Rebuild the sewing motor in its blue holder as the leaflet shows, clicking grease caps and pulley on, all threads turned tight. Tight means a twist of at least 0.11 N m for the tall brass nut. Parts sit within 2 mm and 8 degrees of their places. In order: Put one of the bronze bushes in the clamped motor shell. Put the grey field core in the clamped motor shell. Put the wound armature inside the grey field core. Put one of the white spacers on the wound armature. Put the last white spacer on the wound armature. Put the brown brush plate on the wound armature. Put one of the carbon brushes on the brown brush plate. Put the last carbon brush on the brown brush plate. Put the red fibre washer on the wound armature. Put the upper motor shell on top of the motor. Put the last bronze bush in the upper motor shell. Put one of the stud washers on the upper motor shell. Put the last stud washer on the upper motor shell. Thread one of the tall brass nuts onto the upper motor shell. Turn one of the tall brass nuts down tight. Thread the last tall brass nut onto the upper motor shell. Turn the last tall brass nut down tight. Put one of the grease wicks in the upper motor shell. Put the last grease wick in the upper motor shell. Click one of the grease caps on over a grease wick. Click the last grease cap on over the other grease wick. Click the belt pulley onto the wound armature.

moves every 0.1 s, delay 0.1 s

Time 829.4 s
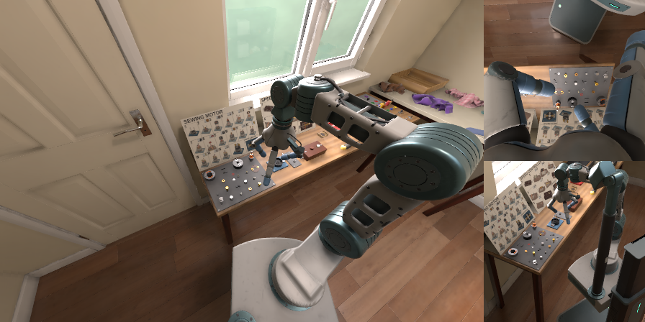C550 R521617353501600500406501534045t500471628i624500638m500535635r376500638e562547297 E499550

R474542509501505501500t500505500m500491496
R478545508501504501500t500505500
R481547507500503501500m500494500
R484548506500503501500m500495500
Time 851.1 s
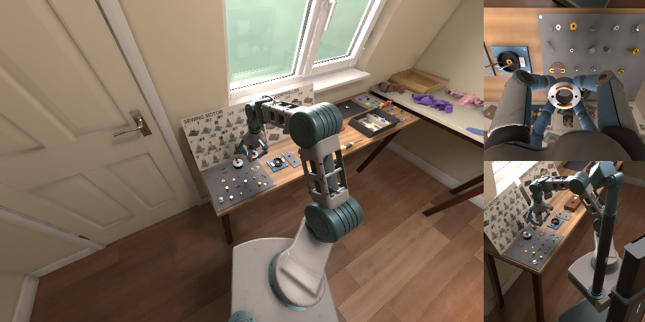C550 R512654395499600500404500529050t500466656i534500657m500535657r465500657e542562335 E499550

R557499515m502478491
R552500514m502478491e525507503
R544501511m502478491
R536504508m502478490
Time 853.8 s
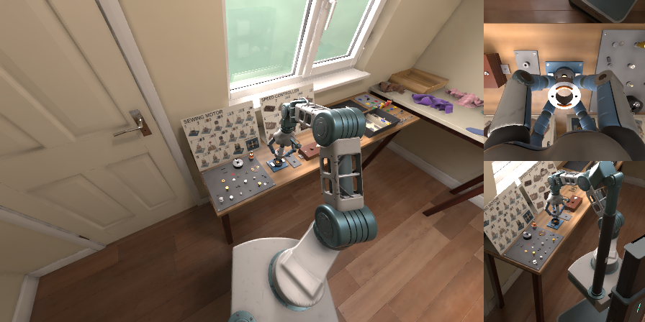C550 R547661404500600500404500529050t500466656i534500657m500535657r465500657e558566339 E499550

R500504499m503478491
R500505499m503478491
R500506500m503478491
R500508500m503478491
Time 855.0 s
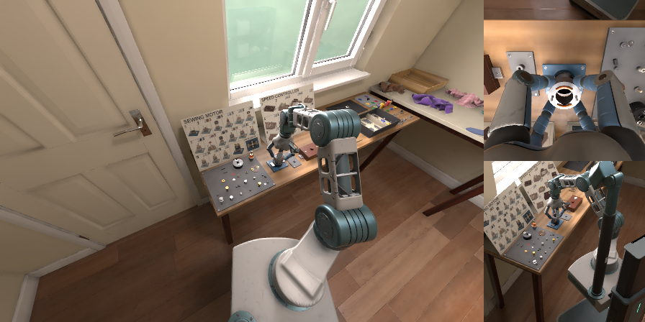C550 R547669404500600500404500529050t500466656i534500657m500535657r465500657e558569341 E499550

R500505500m504478491
R500505500m504478491
R500505500m504478491
R500504499m504478491r522500492
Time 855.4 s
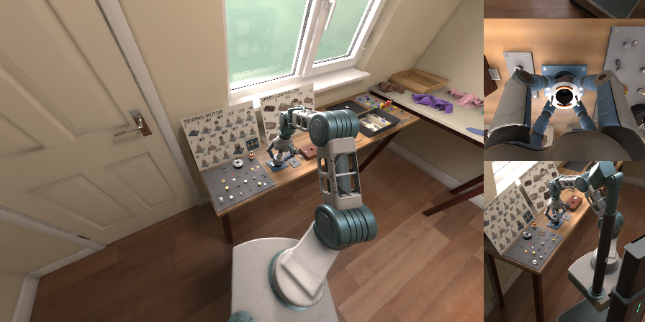C550 R547672404500600500404500529050t500466656i534500657m500535657r465500657e558570342 E499550

R500504499m504478491
R500505500m504478491
R500505500m504478490
R500503500m504478490
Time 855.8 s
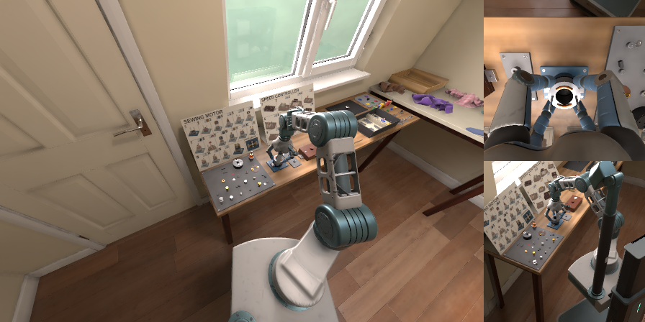C550 R547674404500600500404500529050t500466656i534500657m500535657r465500657e558571343 E499550

R500502500m504478491
Rm504478491
Rm504478491
Rm504478491
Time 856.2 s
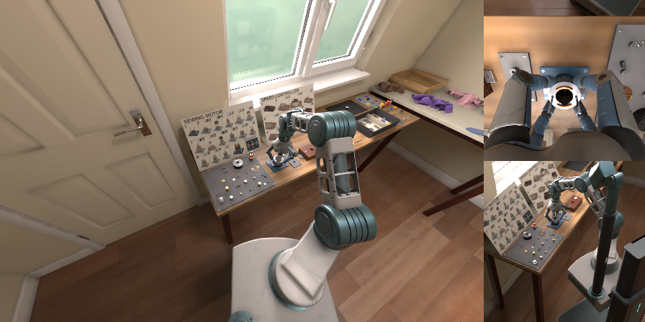C550 R547675404500600500404500529050t500466656i534500657m500535657r465500657e557571344 E499550

Rm504478491
R500500500t500508497i486500495m503486495r513500495
Rt500501499i498500499m500498499r502500499
Rt500498500i502500500m500502500r498500500
Rt500496500i504500500m500503500r496500500
Rt500496500i504500500m500504500r496500500
hold
Rt500498501i503500500r497500500
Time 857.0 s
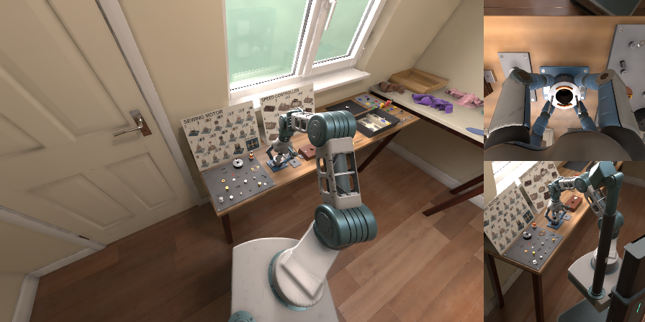C550 R547675404500600500404500529061t500460657i540500657m500540657r459500657e557571344 E499550

Rt500498501i503500500m500502500
Rt500498501
Rr499500500
Rt500499500
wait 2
R500488500
R498475500
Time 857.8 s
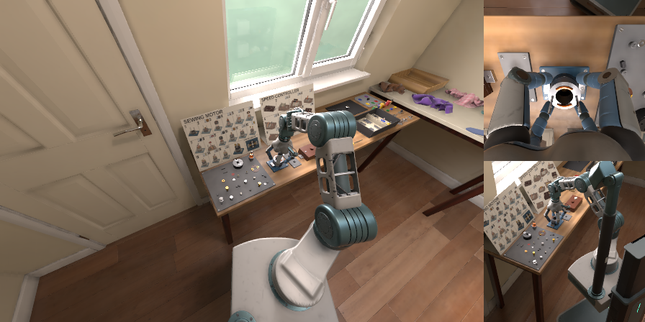C550 R547674404500600500404500529065t500458657i542500657m500542657r458500657e557571343 E499550

R486465501
R472462504
R456470507
R446481508
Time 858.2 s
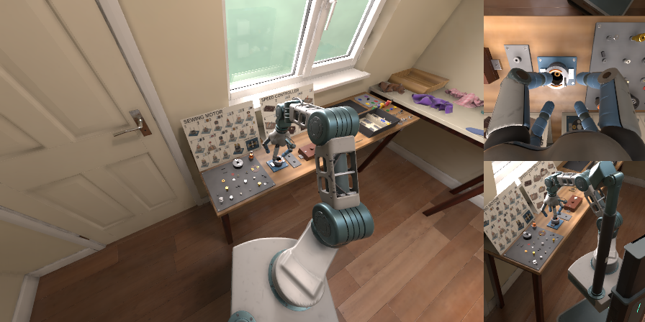C550 R537659405500600500404500530065t500458657i542500657m500542657r458500657e552566341 E499550

R444491509
R448496508e472510511
R457500506
R466504505
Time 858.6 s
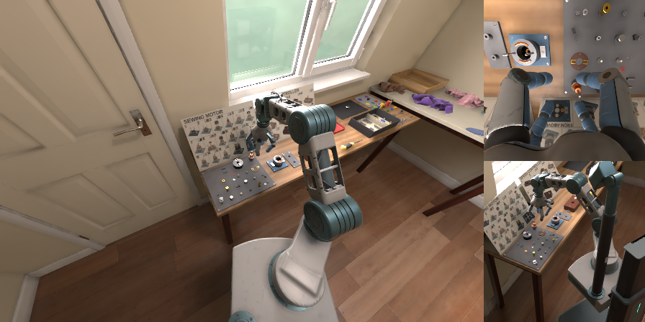C550 R515656408500600500404500529065t500458657i542500657m500542657r458500657e540569345 E499550

R478507504
R488509502
R496506501
hold
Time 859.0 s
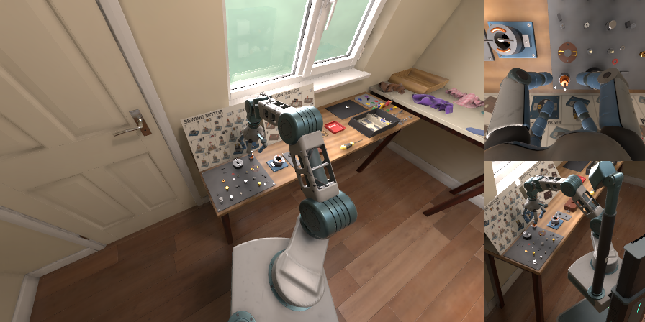C550 R508659409500600500404500530065t500458657i542500657m500542657r458500657e536571347 E499550

hold
hold
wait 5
R500509499t500512500i489500500m500489500r512500500
R500517499
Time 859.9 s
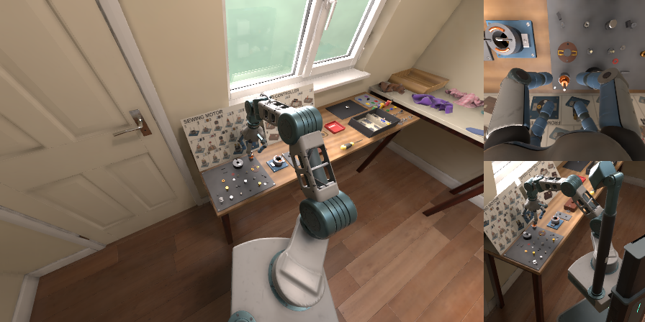C550 R508660409500600500404500529060t500461657i540500657m500540657r460500657e536571347 E499550

R500521500500501500500t500512500i489500500m500489500r512500500
R500520500t500511500i489500500m500489500r512500500
R500517500t500505500i490500500m500491500r505500500
R500512500t500505500i496500500m500496500r505500500
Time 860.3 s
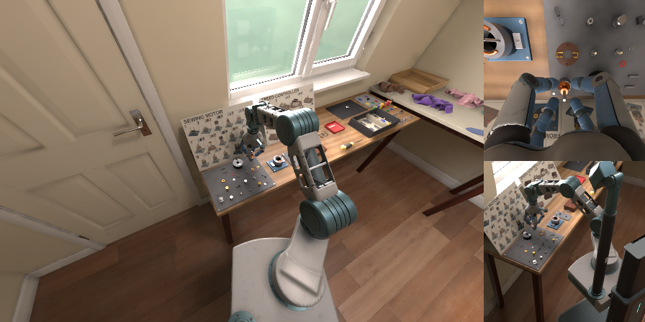C550 R508668409500600500405500530033t500475658i528500657m500527657r474500658e535574349 E499550

Rt500501500m500501500r501500500
Rt500506498i493500497m500493497r509500497
R500500500t500501500i498500500m500498500r502500500
Rt500505498i493500497m500493497r507500497
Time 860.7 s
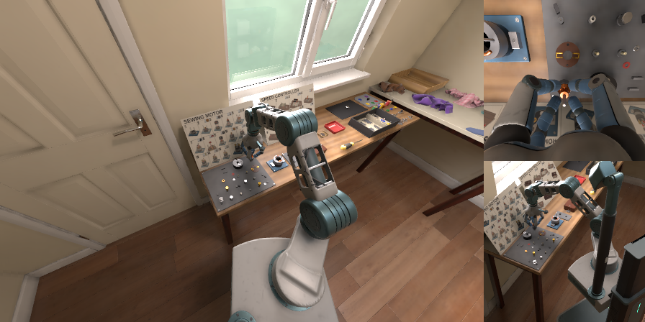C550 R508670409500600500405500530024t500479657i522500656m500522656r479500656e535575349 E499550

Rt500503501i499500502m500499502r502500501
Ri498500502m500499502r502500501
Rt500502501i499500502m500499502r501500502
Rt500504500i496500500m500496500r503500500
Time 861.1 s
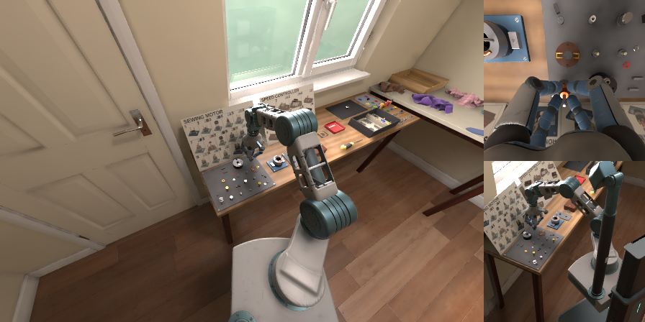C550 R508671409500600500405500530019t500482657i519500657m500520657r482500657e535575349 E499550

Rt500505500i495500500m500495500r504500500
Rt500505500i495500500m500495500r505500500
Rt500499500i498500500m500501500r499500500
Rt500504498i495500497m500494497r506500497
Rt500508495i489500493m500488493r511500493
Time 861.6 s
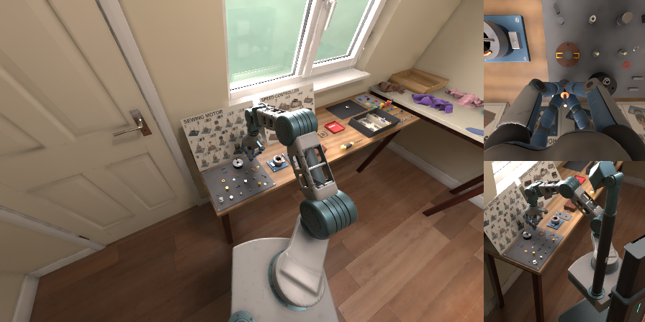C550 R508670409500600500405500530013t500485658i516500658m500518658r483500658e535575349 E499550

Rt500511494i485500491m500484491r516500491
R500498500i486500492r515500492
R500491500i487500493m500485492
R500484500
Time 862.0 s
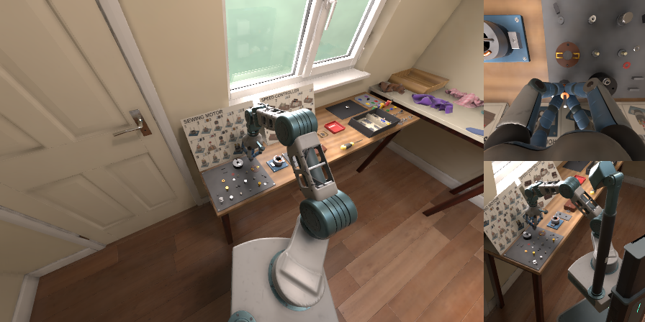C550 R508670409500600500405500530010t500487657i514500657m500516657r485500657e535575349 E499550

R500484500
R500487500
R500493500
R500497500
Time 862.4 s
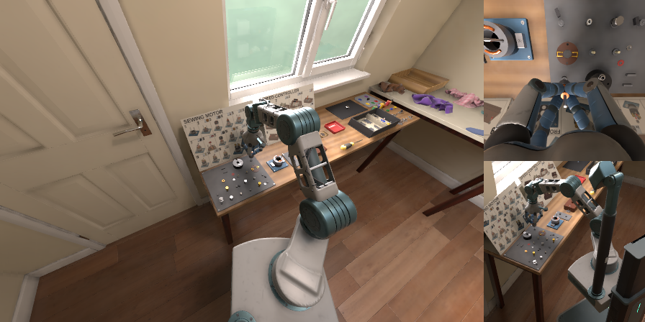C550 R508665409500600500405500530010t500487657i514500657m500516657r485500657e535572348 E499550

hold
hold
hold
R502488500
R506476499
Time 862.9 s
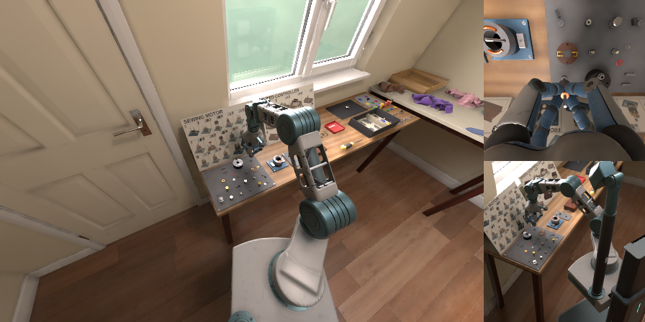C550 R509664409500600500405500530010t500487657i514500657m500516657r485500657e536572347 E499550

R520467497
R535466495
R548472493500500501500
R554482491e535489483
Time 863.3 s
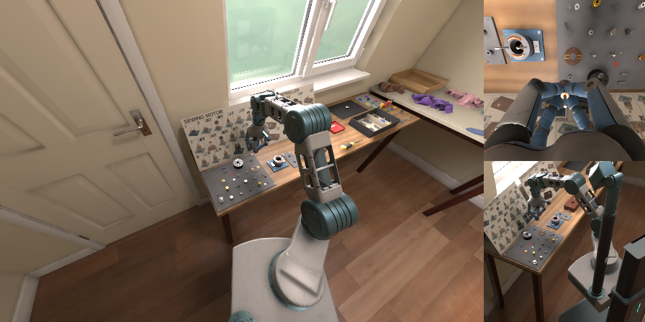C550 R517652408500600500405500530010t500487657i514500657m500516657r485500657e541566343 E499550

R555491491e534495485
R550497492e528496487
R540505494499500501500e522497492
R530510496
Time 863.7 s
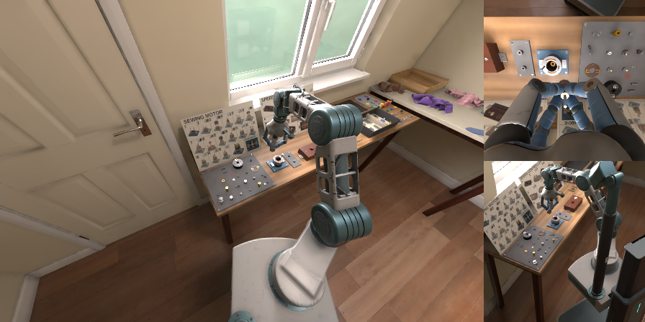C550 R539647405499600501405499530010t500487657i514500657m500516657r485500657e555563337 E499550

R518513497
R509512498
R502507499
hold
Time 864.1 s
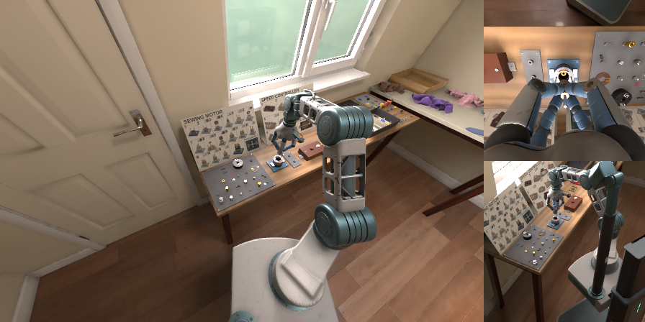C550 R548653403498600500405498530010t500487657i514500657m500516657r485500657e560563336 E499550

hold
hold
hold
R500500500
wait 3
R500501500
R500503500
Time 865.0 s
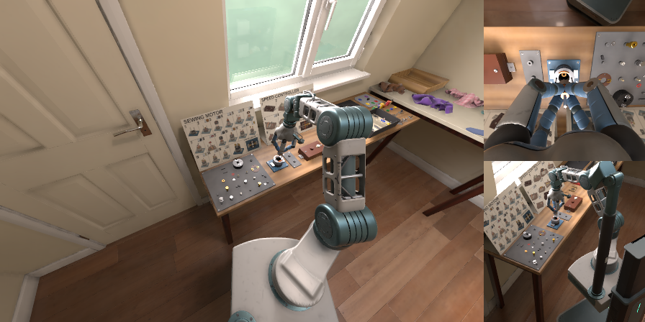C550 R548653403498600500405498530010t500487657i514500657m500516657r485500657e560564337 E499550

R500505500501500500500
R500505500
R500505500t500509496m499485492r514501493
R500505500m499485492r514501493
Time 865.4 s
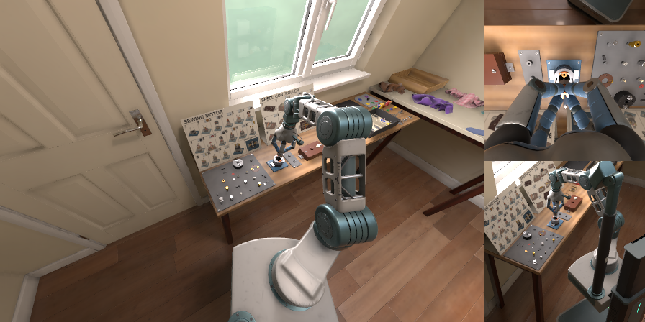C550 R548655404498600501405498530010t500487657i514500657m500516657r485500657e560564337 E499550

R500505500i487501494m499485492r514501493
R500505500i487501493m499485492r514501492
R500505500i487501493m499485492r514501492
R500505500i487501493m499485492r514501492
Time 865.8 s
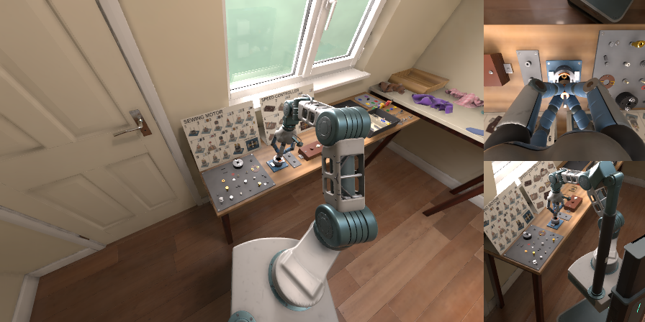C550 R548658404498600501405498530011t500487657i514500657m500516657r485500657e559565337 E499550

R500505500i487501493m499485492r514501493
R500506500i487501493m499485492r514501493
R500506500i487501493m499485492r514501493
R500505500i487501493m499485492r514501492
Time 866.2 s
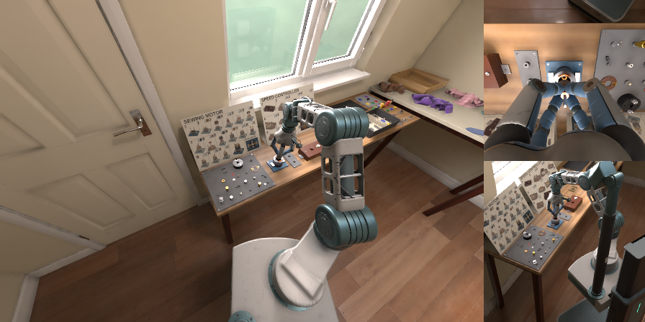C550 R548660404498600500405498530011t500487657i514500657m500516657r485500657e559565338 E499550

R500505500i487501493m499485492r514501492
R500505500i487501493m499485492r514501492
R500505500i487501493m498485492r514501493
R500505500i487501493m498485492r514501493
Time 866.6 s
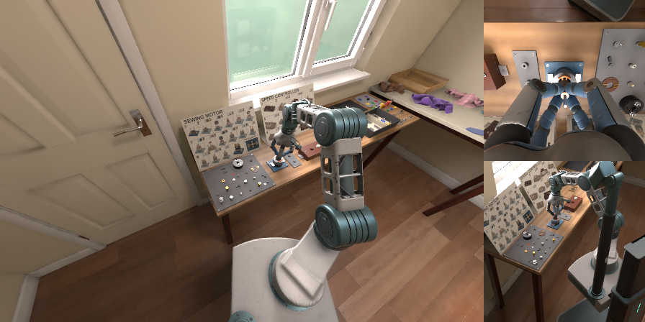C550 R548663404498600501405498530011t500487657i514500657m500516657r485500657e559566339 E499550

R500505500i487501493m498485492r514501493
R500505499i487501493m498485492r514501492
R500505499i487501493m498485492r514501492
R500505500i487501493m498485492r514501492
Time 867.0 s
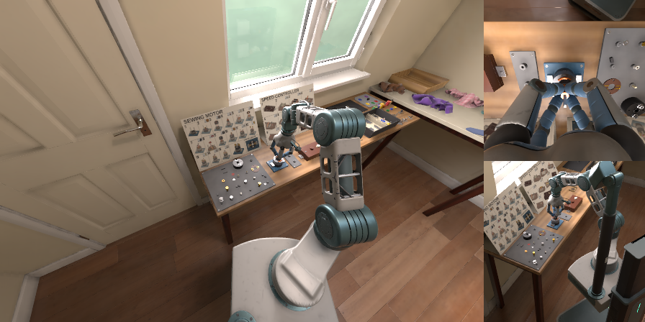C550 R548665404498600501405498530011t500487657i514500657m500516657r485500657e559567340 E499550

R500506500i487501493m498485492r514501493
R500505500i487501493m498485492r514501493
R500505500i487501493m498485492r514501493
R500504500i487501493m498485492r514501492
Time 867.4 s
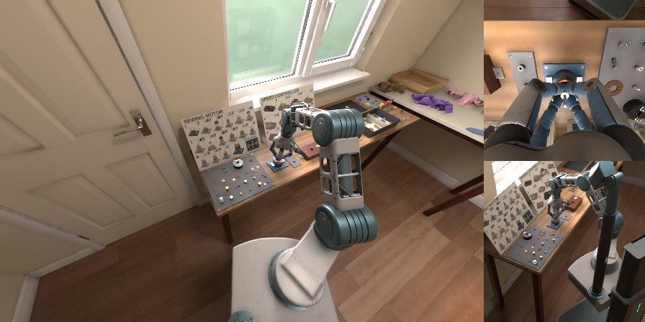C550 R548667404498600501405498530011t500487657i514500657m500516657r485500657e559568340 E499550

R500504500i487501493m498485492r514501492
Ri487501493m498485492r514501492
R500501500i487501493m498485492r514501493
Ri487501493m498485492r514501493
